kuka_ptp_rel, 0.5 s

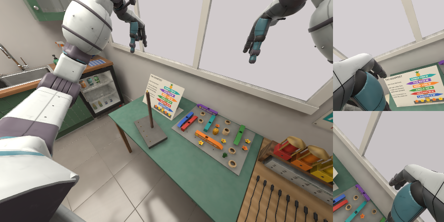R joints 97 31 -50 100 56 -108 51, 722 -103 615, 0 0 -100, 100 0 0, 119, tips 21 -14 152, 30 130 154, 6 130 155. L joints 82 51 -28 91 58 -101 18, 743 444 590, 0 0 -100, -100 0 0, 81, tips 22 13 152, 22 -123 155, 8 -54 93. Torso joints 547. Base. Head 22 43. Camera 133 31 752, 68 27 -68, 37 -93 0

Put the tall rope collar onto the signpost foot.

L: PTP_REL {A1 -3.62, A2 -3.72, A3 -0.58, A4 4.95, A5 -1.87, A6 0.75, A7 8.50}
L: GRIP(57.1)
L: SET_thumb({thumb_x 0.1, thumb_y -16.7, thumb_z 0.9})
L: SET_index({index_x -0.4, index_y 16.2, index_z 0.6})
